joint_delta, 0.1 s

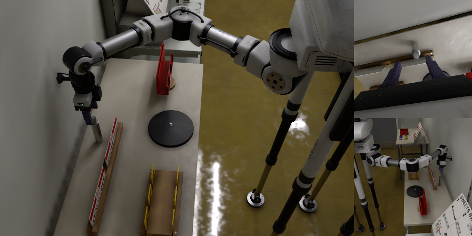R joints 36 93 -87 81 -87 93 -134, 829 46 926, 0 1 -100, -2 -100 -1, 60. Torso joints 629. Base. Camera 508 808 1845, 4 -64 -77, -100 -6 1

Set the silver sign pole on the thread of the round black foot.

R502498498500498497499500
